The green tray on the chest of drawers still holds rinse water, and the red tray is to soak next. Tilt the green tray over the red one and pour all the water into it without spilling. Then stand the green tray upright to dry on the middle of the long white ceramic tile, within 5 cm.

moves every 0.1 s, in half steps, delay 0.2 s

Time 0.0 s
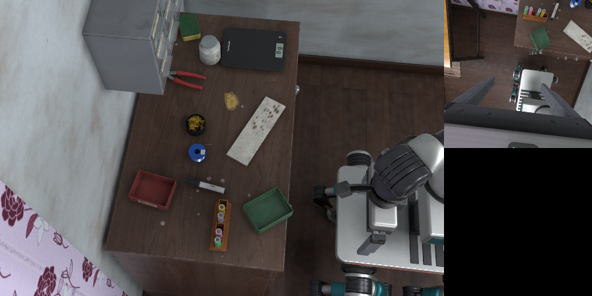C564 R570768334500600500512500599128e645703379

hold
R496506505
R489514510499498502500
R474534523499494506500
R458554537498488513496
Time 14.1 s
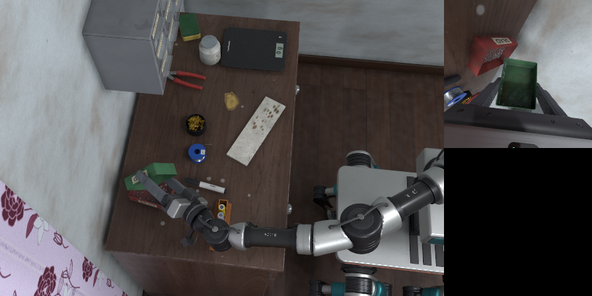C564 R440826389430519569446422468090e576796338

R508494506496502503500
R519488511491506505500
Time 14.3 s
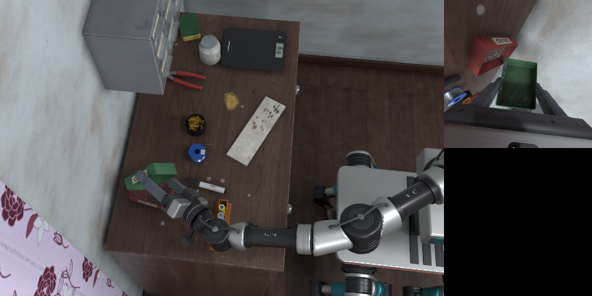C564 R440826389430519569446422468090e576796338

R537488524480514510500
R556492536469520514500
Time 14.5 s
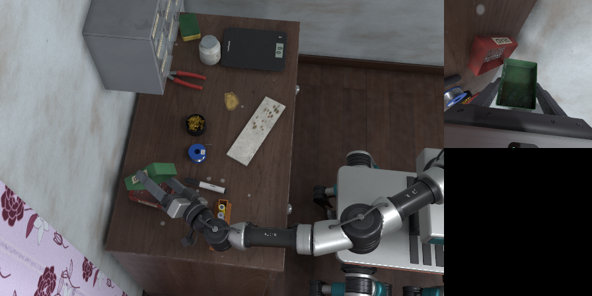C564 R440826389430519569447422468090e576796338

R572500548459528520500
R582504550451532523500e528446465
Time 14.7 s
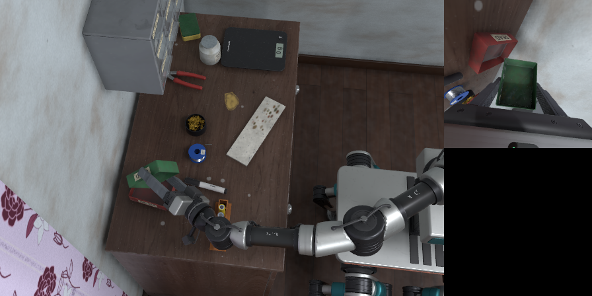C564 R442825391432521570448419473090e577793336

R582510550448536526500
R579512549445536527500
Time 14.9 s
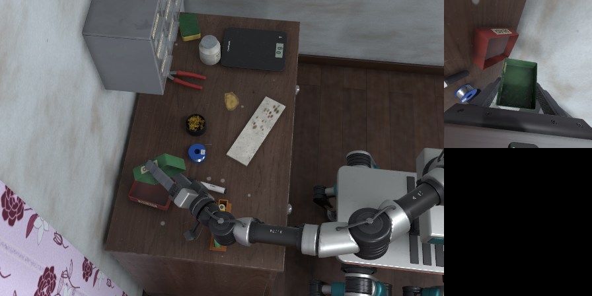C564 R448824395436525572451414486090e579789333

R575516547445538527500
R572516543445536527500
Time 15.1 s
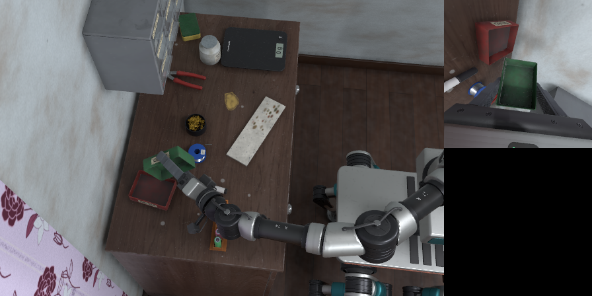C564 R453825398439530574455411500090e582785330

R570516540445536527500
R569518537445536527500
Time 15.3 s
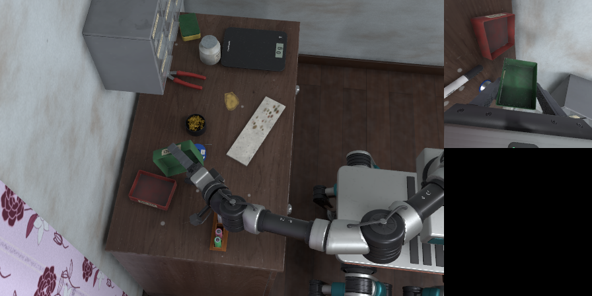C564 R461826403446540574466409524090e583779329

R566518538445538527500
R566520538446536525500
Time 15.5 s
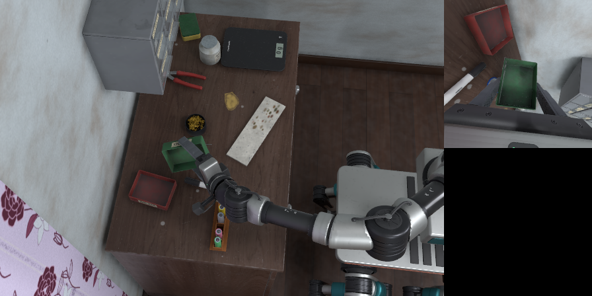C564 R467828407450548572476412541090e584773330

R565518535445536527500
R565520535445536527500
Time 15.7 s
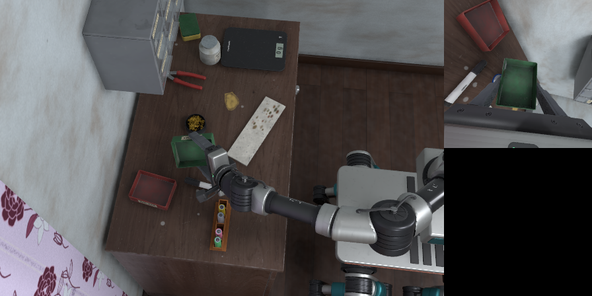C564 R473829410454556569488419557090e585767331

R565520535445536527500
R567522536446536525500
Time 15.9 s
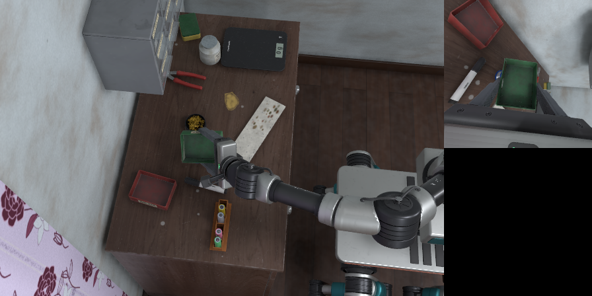C564 R478831414456563564501429570090e586760334

R569522537445536527500
R570522540445536527500
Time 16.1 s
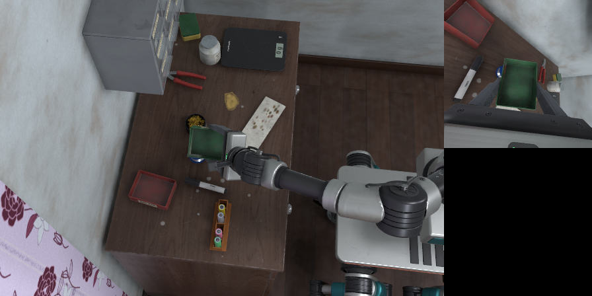C564 R484833417457570558514442580090e587752338

R575524542445536527500
R579526544448534526500
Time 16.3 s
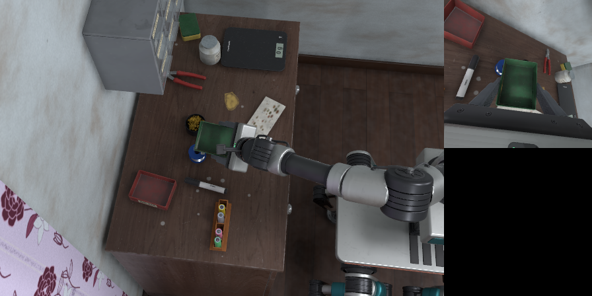C564 R489835420458575551527457586090e589744344

R580528547457528521500
R581532549465520517500
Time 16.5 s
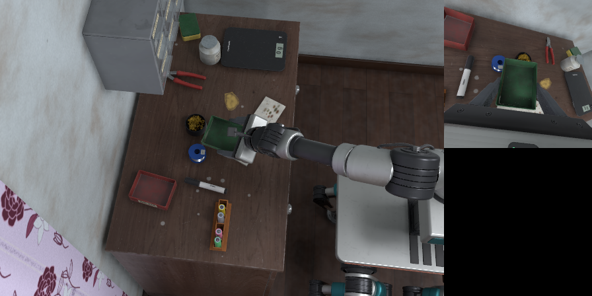C564 R495837424456579542539474588090e591736353

R583542553480512510500
R585550554
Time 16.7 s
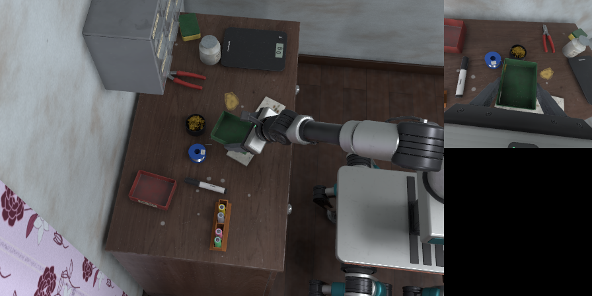C564 R502839428454582535549490587090e594728365

R569552542
R544548528
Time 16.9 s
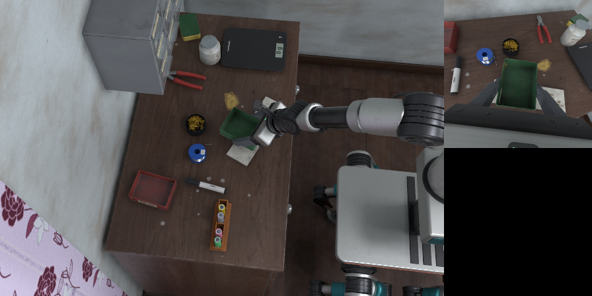C564 R507842431453583531552497585090e597723377

R520534514
R509524504
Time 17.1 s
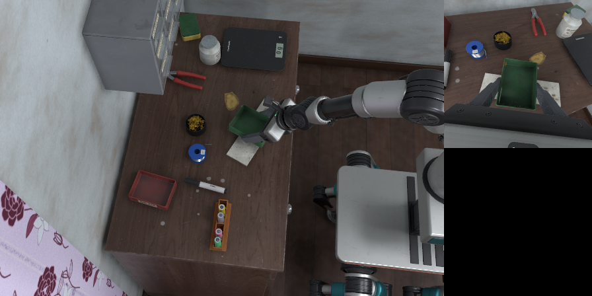C564 R516847437452583530554500584090e599721387

hold
hold
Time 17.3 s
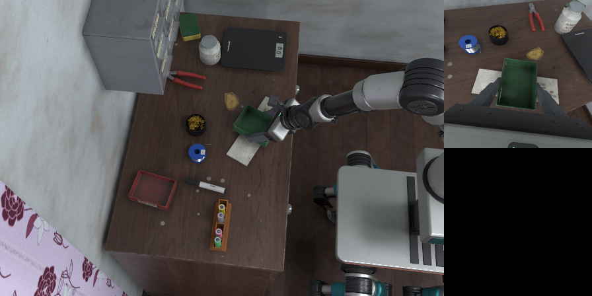C564 R518851438453583530554500584090e599722392

R500502500
hold
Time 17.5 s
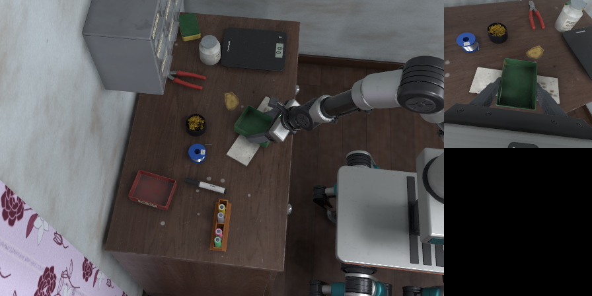C564 R519852439453583530554500584090e599722393

hold
R500502500500500500516
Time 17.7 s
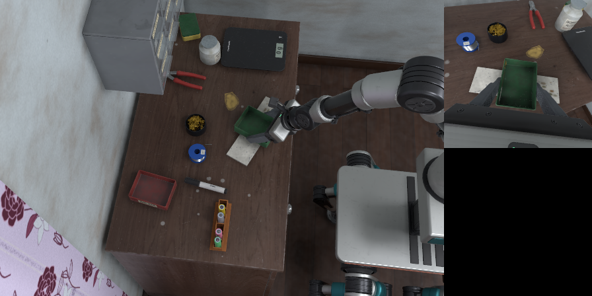C564 R519852439453583530554500584090e598722393

hold
hold
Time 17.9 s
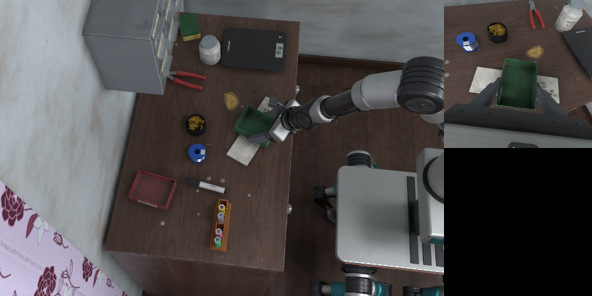C564 R519852439453583530554500584090e598722393

hold
R500496500
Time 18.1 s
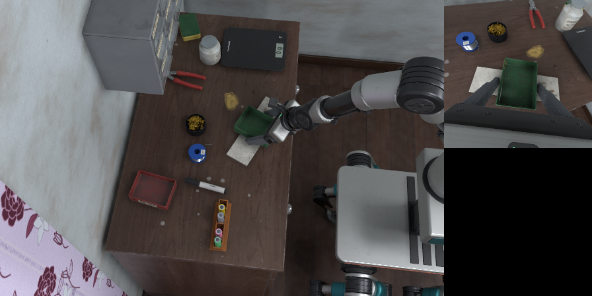C564 R519852439453583530554500584106e598722393

R506486496
R514470489
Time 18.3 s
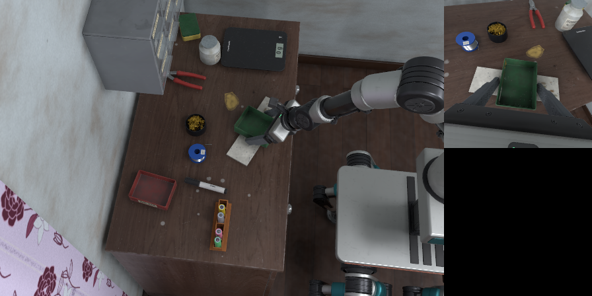C564 R519852439453583530554500584106e598722393

R534444476
R552422465500500500522
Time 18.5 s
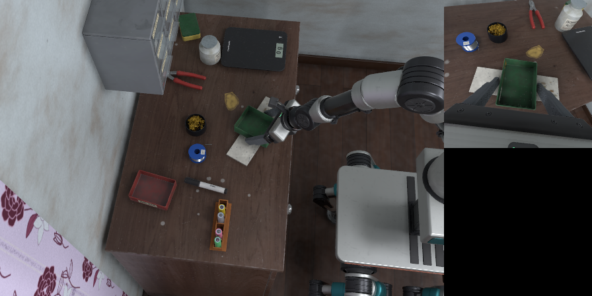C564 R519852439453583530554500584106e599722393

R565414456
R572422452
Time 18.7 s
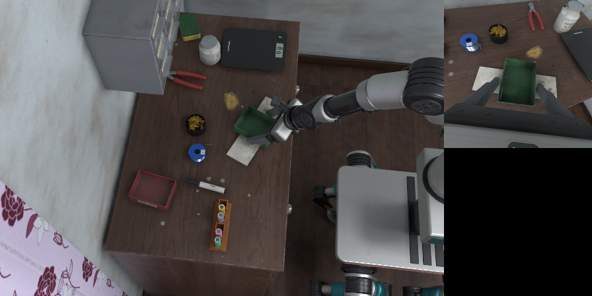C564 R521848437453583530553500585106e602719390

R565440458
R553456468
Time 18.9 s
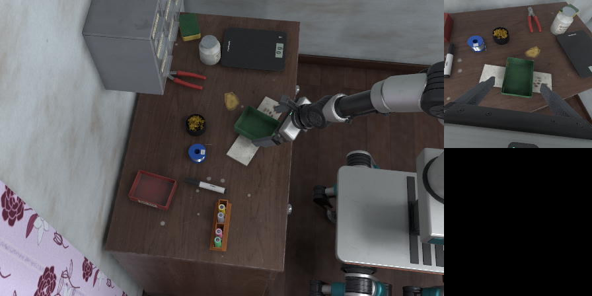C564 R526840434452583530553500585128e609714384

R534474481
hold
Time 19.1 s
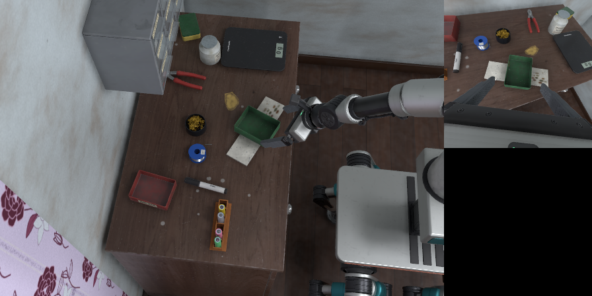C564 R532834430452583530553500585128e617711378

hold
hold
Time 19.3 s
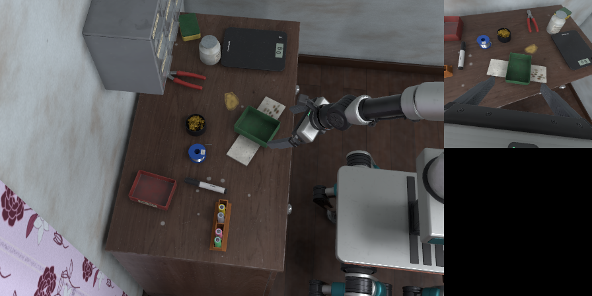C564 R535832428452583530553500585128e622709375

hold
hold
